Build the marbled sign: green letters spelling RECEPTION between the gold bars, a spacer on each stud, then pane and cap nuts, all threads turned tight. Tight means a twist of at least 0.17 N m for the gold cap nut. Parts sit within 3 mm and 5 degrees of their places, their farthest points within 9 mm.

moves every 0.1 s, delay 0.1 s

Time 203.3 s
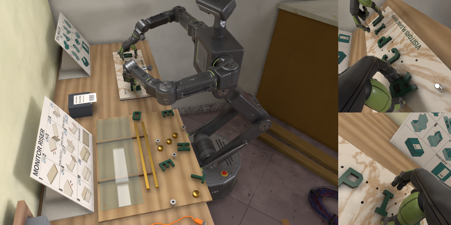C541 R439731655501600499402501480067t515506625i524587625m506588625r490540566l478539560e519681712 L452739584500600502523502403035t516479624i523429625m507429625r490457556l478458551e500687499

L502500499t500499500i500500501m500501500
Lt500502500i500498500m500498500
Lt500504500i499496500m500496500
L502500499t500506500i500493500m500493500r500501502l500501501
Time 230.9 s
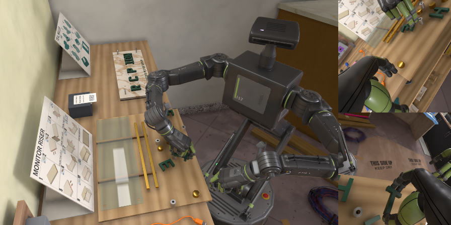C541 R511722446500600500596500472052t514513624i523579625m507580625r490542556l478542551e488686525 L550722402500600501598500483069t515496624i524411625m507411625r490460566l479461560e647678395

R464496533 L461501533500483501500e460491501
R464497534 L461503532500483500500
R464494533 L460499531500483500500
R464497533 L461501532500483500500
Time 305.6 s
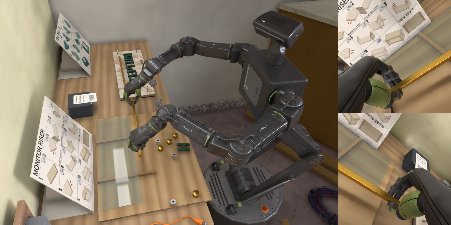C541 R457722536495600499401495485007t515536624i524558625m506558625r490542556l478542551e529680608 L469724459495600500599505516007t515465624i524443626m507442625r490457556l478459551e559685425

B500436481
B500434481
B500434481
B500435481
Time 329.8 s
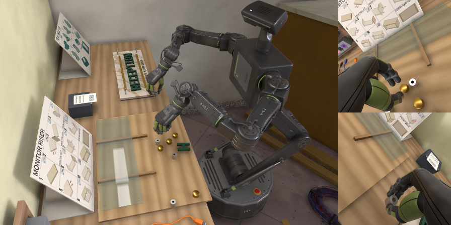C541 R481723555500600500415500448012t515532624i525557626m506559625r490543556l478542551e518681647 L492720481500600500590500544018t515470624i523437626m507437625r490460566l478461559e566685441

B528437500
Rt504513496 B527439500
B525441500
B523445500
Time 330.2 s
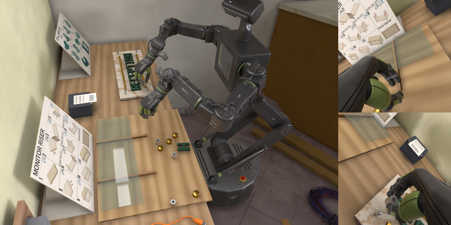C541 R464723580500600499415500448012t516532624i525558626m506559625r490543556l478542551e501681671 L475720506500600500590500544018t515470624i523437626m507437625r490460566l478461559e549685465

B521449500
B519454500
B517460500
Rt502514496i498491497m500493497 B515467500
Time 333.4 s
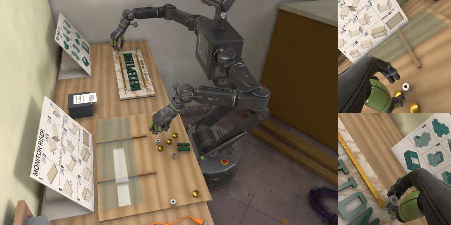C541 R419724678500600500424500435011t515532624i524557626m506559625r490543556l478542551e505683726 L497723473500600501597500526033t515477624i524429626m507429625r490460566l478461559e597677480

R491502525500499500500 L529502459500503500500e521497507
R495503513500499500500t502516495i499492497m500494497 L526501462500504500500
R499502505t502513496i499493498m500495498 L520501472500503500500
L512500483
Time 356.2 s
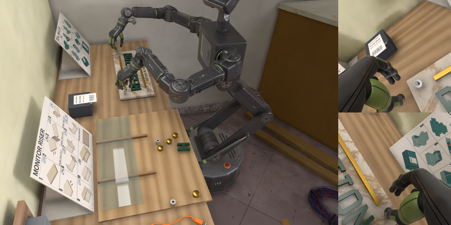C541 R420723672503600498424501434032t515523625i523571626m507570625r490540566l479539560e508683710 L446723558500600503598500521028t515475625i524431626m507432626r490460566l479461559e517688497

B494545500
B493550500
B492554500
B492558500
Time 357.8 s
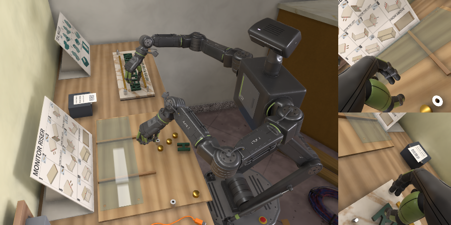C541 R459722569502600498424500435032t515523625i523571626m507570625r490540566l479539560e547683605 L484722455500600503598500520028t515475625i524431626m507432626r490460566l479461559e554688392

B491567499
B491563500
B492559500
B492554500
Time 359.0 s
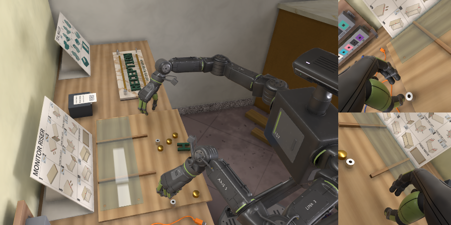C541 R480722510502600498424501435032t515523625i523571626m507571625r490540566l479539560e567683548 L505722395500600503598500520028t515475625i524431626m507432626r490460566l479461559e576688334

B499506500
hold
hold
hold
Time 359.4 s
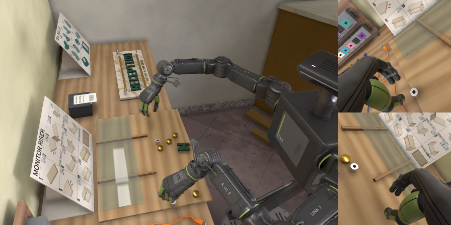C541 R481722508502600498424501435032t515523625i523571626m507571625r490540566l479539560e568683547 L506722394500600503598500520028t515475625i524431626m507432626r490460566l479461559e576688333

hold
hold
hold
hold
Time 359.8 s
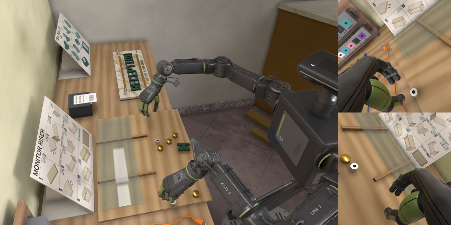C541 R481722508502600498424501435032t515523625i523571626m507571625r490540566l479539560e568683547 L506722393500600503598500520028t515475625i524431626m507432626r490460566l479461559e576688333

hold
R502501494500501500500 L499502502t500502500i500498500m500498500
R504502486500502500500 L498504505
R507503476501504500500 L497506510499499500500
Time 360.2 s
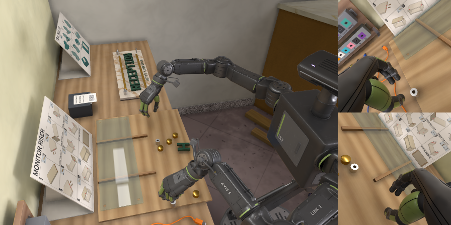C541 R482722506502600498423500436032t515523625i523571626m507571625r490540566l479539560e568683547 L505722394500600503598500520030t515476625i524430626m507431626r490460566l479461559e575688334

R509504466501505501500 L495506513498499500500
R511505458501506501500 L496505512
R512506456500507501500 L497504508
R511508460500507500500
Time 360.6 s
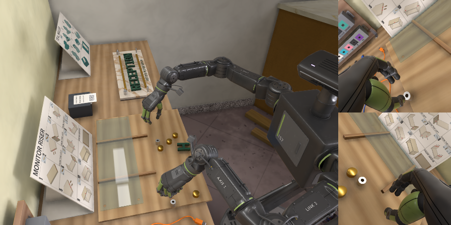C541 R486723491501600499418500442032t515523625i523571626m507571625r490540566l479539560e567683545 L504724400500600501598500521032t515477625i524429626m507430626r490460566l479461559e572689339

R509512468500505500500 L499502500500500500500
R505515480500503500500
R503517490e501502501
R501514496
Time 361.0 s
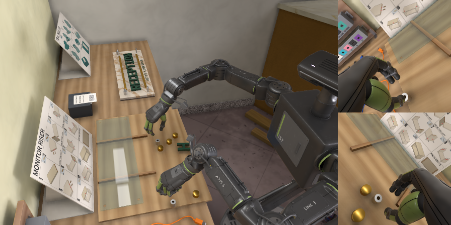C541 R489728480500600499414500448032t515523625i523571626m507571625r490540566l479539560e564685543 L504724400500600501598500521032t515477625i524429626m507430626r490460566l479461559e572689339

R500509499
hold
R500502499
hold
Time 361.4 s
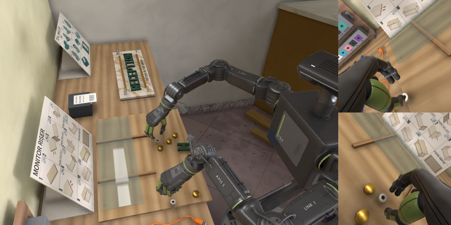C541 R489731480500600499414500448032t515523625i523571626m507571625r490540566l479539560e565685543 L504724400500600501598500521032t515477625i524429626m507430626r490460566l479461559e572689339

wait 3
R499503498 L499503499
L499504498
hold
hold
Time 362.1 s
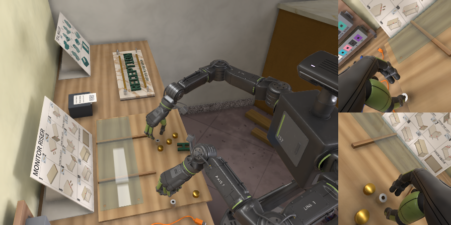C541 R488732480500600499414500448032t515523625i523571626m507571625r490540566l479539560e564685543 L503725400500600501598500521032t515477625i524429626m507430626r490460566l479461559e572689339

R500501499
hold
R500502498
R501503496
R502505494501500500500
R503508492
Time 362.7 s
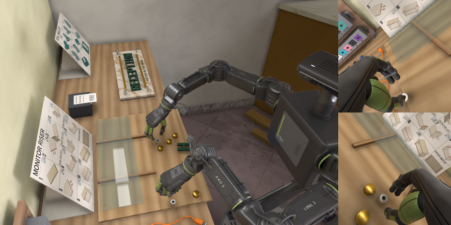C541 R489733479500600499414500448032t515523625i523571626m507571625r490540566l479539560e564686543 L504725400500600501598500521032t515477625i524429626m507430626r490460566l479461559e572689339

R504510491
R503511493
R502510496
R501509498
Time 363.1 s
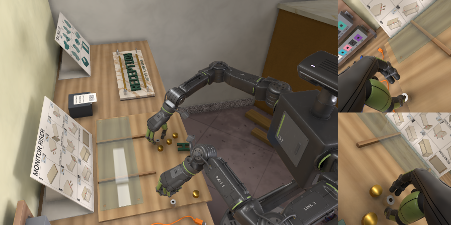C541 R490737477500600500414500448032t515523625i523571626m507571625r490540566l479539560e564687542 L503725400500600501598500521032t515477625i524429626m507430626r490460566l479461559e572689339

R500508498
R500506498
R500504499
hold
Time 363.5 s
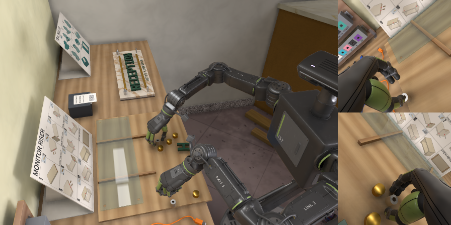C541 R490739476500600500414500448032t515523625i523571626m507571625r490540566l479539560e563688542 L503725400500600501598500521032t515477625i524429626m507430626r490460566l479461559e572689339

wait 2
Rt500506500i500494500m500495500
hold
Rt500506500i500494500m500495500
Rt500505500i500494500m500495500
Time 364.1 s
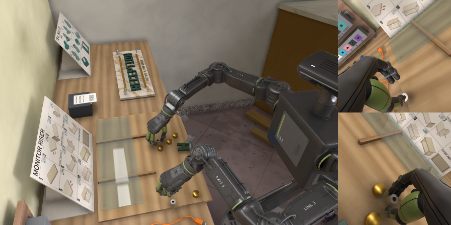C541 R490739476500600500414500448023t515528625i523566626m507566625r490540566l479539560e564688542 L503725400500600501598500521032t515477625i524429626m507430626r490460566l479461559e572689339

Rt500504500i500494500m500495500
Rt500505500i500493500m500495500
Rt500500499i500498500m500494500
Rt501506499i500497499m499498499
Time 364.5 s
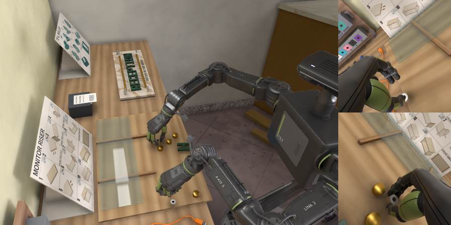C541 R490739476500600500414500448015t515531625i524560626m507561626r490540566l479539560e564688542 L504725400500600501598500521032t515477625i524429626m507430626r490460566l479461559e572689339

Rt502513496i499495497m499496497r500500498l500500498
Rt502518495i499493497m499495497r500500497
Ri499492497m500494497r500500497l501500497
Rm500493497r500500497
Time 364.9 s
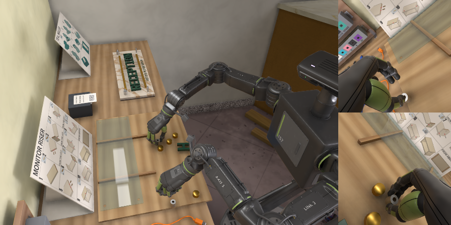C541 R490739477500600500414500448012t515533624i524559625m506561625r490540564l479539558e564688542 L503725400500600501598500521032t515477625i524429626m507430626r490460566l479461559e572689339

Ri498491497r500500497l501501497
Rt502516495m500492497r500500497
Rr500500497l500500498
Rt502517494r500501497l500500498 L500503499
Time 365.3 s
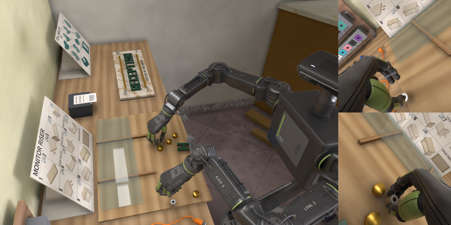C541 R490739477500600500414500448012t515533624i524559625m507561625r490540560l479540554e564688542 L503725400500600501598500521032t515477625i524429626m507430626r490460566l479461559e572689339

Rl500500498 L501506497
Rr500501498l500501498 L503511495
L505517493
L505518492500499499500
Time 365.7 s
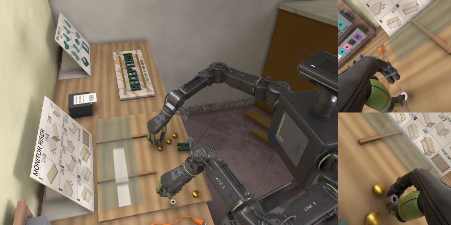C541 R490739477500600500414500448012t515533624i524559625m507561625r490541557l479540552e564688542 L504728399500600501598500520032t515477625i524429626m507430626r490460566l479461559e573691337

Ri498491497m499491496r499501499l500501499 L503513493
L501508496
hold
Rr500502499
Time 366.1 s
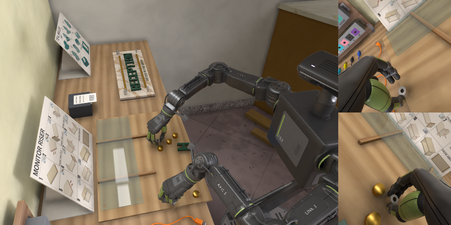C541 R490739476500600500414500448012t515533624i524559625m506561625r490542556l478541551e564688542 L506733397500600501598499521032t515477625i524429626m507430626r490460566l479461559e574693336

hold
hold
L501504499
L501507498
L501511498e498501504
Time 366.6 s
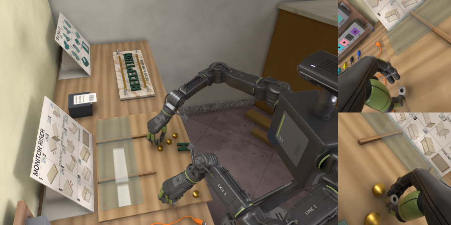C541 R490739476500600500414500448012t515533624i524559625m506561625r490543556l478542551e564688542 L506733397500600501598499521032t515477625i524429626m507430626r490460566l479461559e575694336

L502513498500500501500e497503506
L501514498e497504506
L501513499
L500508499
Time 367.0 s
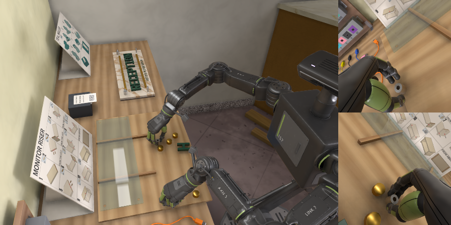C541 R490739476500600500414500448012t515533624i524559625m506561625r490543556l478542551e564688542 L506738397500600501598500521032t515477625i524429626m507430626r490460566l479461559e575696335

L500506499
hold
hold
hold
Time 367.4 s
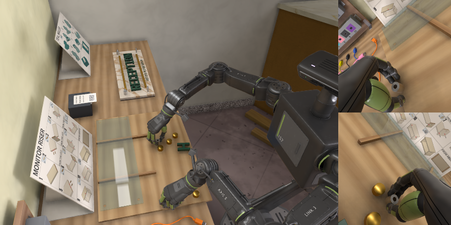C541 R490739476500600500414500448012t515533624i524559625m506561625r490543556l478542551e564688542 L506740397499600501598500521032t515477625i524429626m507430626r490460566l479461559e576696335

Lt500494500i500506500m500506500
hold
Lt500494500i500506500m500506500
Lt500495500i500506500m500506500
Lt500495500i500506500m500506500
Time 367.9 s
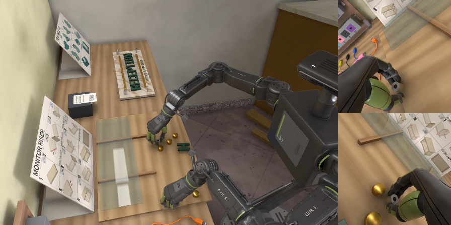C541 R490739476500600500414500448012t515533624i524559625m506561625r490543556l478542551e564688542 L506740397500600501598500521019t515470625i524436626m507436626r490460566l479461559e576696335

Lt500495500i500507500m500506500
Lt500499499i499503499m500502499
Lt500492497i499504498m499504498r500500499
Lt501485495i498506498m499506497r500500497l500500497
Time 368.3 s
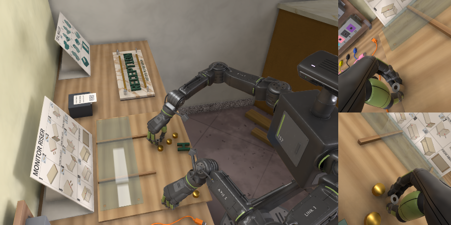C541 R490739476500600500414500448012t515533624i524559625m506561625r490543556l478542551e564688542 L506740397499600501598500521014t515470625i524441626m507440626r490460566l479461559e576696335

Lt502480493i498508497m499508496
Lt502482494r500500497l501500497
Li499509497r500500497l501499498
Ll501499498
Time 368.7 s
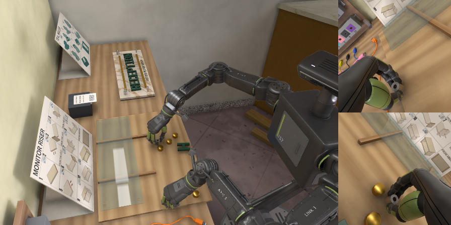C541 R490739476500600500414500448012t515533624i524559625m506561625r490543556l478542551e564688542 L506740397500600501598500521011t515467624i524440626m506441625r490460562l479461556e576696335

Lr500500497l500500498
Li498509497l500500498
R500499498 L500499499r500499497l500500498
R500495498 L500495499
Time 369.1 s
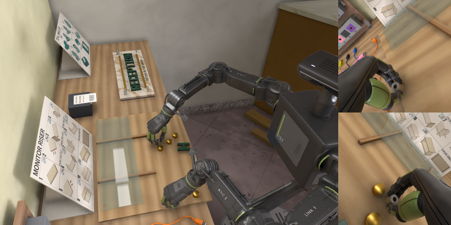C541 R490739477500600500414500448012t515533624i524559625m506561625r490543556l478542551e564688542 L506740397500600501598500521011t515467624i524441626m506441625r490460559l479460553e575696335

R500487498 L500487499r500499498l500499498
R500479499 L500479499
R500474499 L500473499
R500473498 L500472499r500499499l500499499
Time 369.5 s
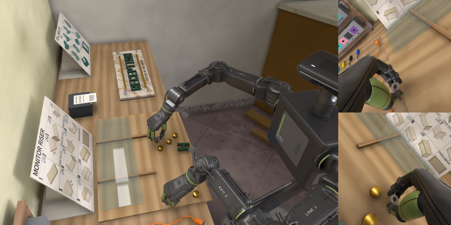C541 R490732476500600500414500448012t515533624i524559625m506561625r490543556l478542551e563685542 L506732397500600501598500521011t515467624i524441626m506441625r490459557l478459551e575692335

R500477498 L500477498
R500485498 L499484498
R500492499 L500492499t501484495r499498499
L500498499
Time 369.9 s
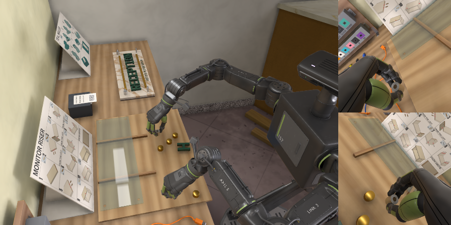C541 R490723476500600500414500448012t515533624i524559625m506561625r490543556l478542551e563683542 L506723397500600501598500521011t515467624i524441626m506441625r490458556l478458551e574689336

hold
hold
B500499500
B500495500
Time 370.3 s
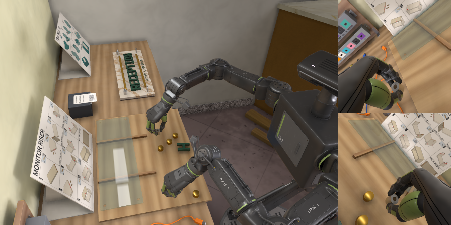C541 R490723476500600500414500448012t515533624i524559625m506561625r490543556l478542551e563683542 L506723397500600501598500521011t515467624i524441626m506441625r490457555l478458550e574689336

B500490500
B500485500
B500480499
B500475499
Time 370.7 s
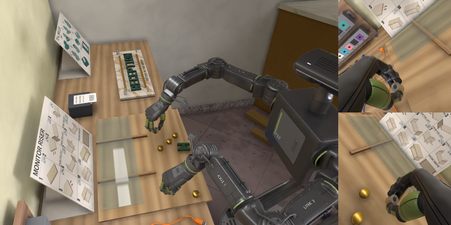C541 R488723482501600500415500448012t515533624i524559625m506561625r490543556l478542551e562683547 L505723402500600501598500521011t515467624i524441626m506441625r490457555l478458550e573689341

B500471500
B500466500
B499462500
B499459500
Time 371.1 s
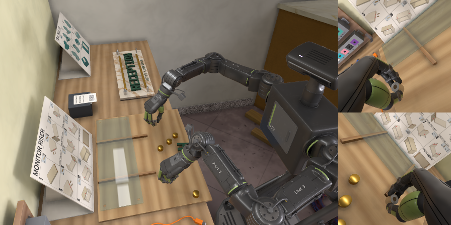C541 R486723496500600500414500448012t515533624i524559625m506561625r490543556l478542551e559683562 L502723416500600501598500521011t515467624i524441626m506441625r490457555l478458550e570689355

L501500500 B500456501
B500452501
B500448500
B500446500
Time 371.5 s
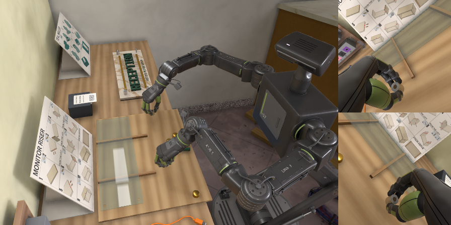C541 R481723516500600500415500448012t515533624i524559625m506561625r490543556l478542551e554683582 L498723436500600501598500522011t515467624i524441626m506441625r490457555l478458550e566689376

B500444500
B500441501
B500439501
B500437501
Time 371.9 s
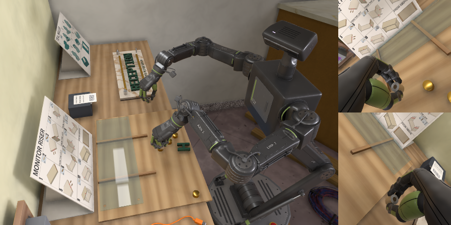C541 R477723541500600500415500448012t515533624i524559625m506561625r490543556l478542551e549683607 L493723461499600501598500522011t515467624i524441626m506441625r490457555l478458550e561689401

B499436500
R498502505 B500436501
B500435501
B500434500
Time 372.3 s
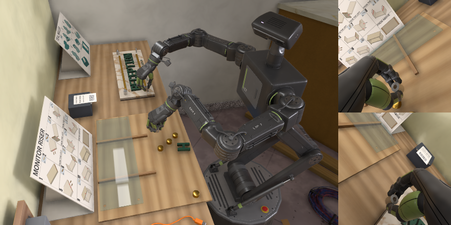C541 R470723569501600500415500448012t515533624i524559625m506561625r490543556l478542551e544683636 L487723489500600501598500522011t515467624i524441626m506441625r490457555l478458550e554688431

B499434500
Li498510496m500507497 B500436501
B500437501
B500439501
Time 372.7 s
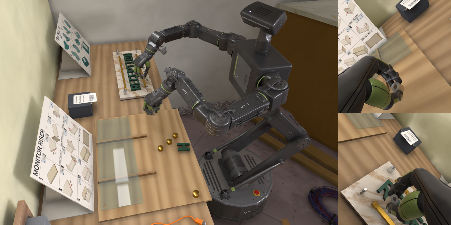C541 R465723596500600500415500448012t515533624i524559625m506561625r490543556l478542551e538683664 L482723517500600501598500522011t514467624i524441625m506441625r490457555l478458550e549688458

B500440500
B500442500
B500444500
B500447501
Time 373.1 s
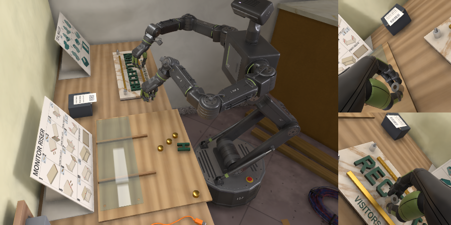C541 R459723622500600500415500447012t515533624i524559625m506561625r490543556l478542551e533683689 L476723542500600501597500522011t514467624i524442625m506441625r490457555l478458550e544688483

B499451501
B499454501
B500458500
B500461500
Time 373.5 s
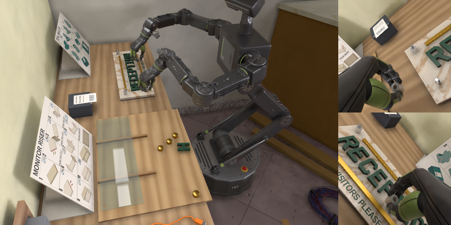C541 R455723641500600500415500447012t515533624i524559625m506561625r490543556l478542551e529683709 L472723562500600501597500522011t514467624i524442625m506441625r490457555l478458550e540688503

B500465500
B500469501
B500474501
B500479500
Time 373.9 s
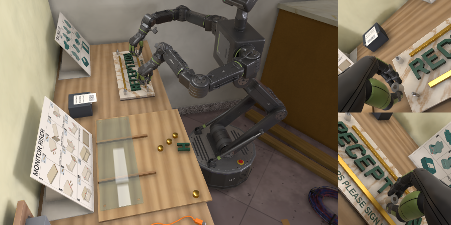C541 R452723655500600500415500447012t515533624i524559625m506561625r490543556l478542551e525683722 L469723575500600501597500523011t514467624i524442625m506441625r490457555l478458550e537688517

B500484500
B500489500
B500493500
hold
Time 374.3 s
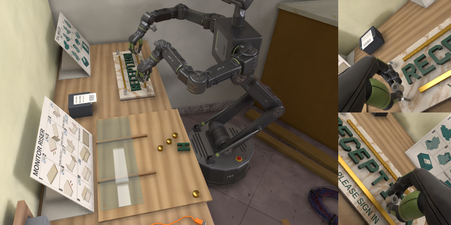C541 R451723660500600500415500447012t515533624i524559625m506561625r490543556l478542551e524683727 L468723580500600501597500523011t514467624i524442625m506441625r490457555l478458550e536688522

Lt503483495
hold
hold
hold
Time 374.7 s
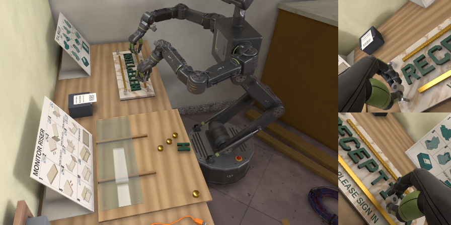C541 R451723660500600500415500447012t515533624i524559625m506561625r490543556l478542551e524683728 L468723580500600501597500523011t515467624i524441625m506441625r490457555l478458550e536688522

R501499505500499500500 L504498498
R500499512500498500500 L507498495
R499499524500497500500 L511497491500501500500
R498500534500495500500 L514496490
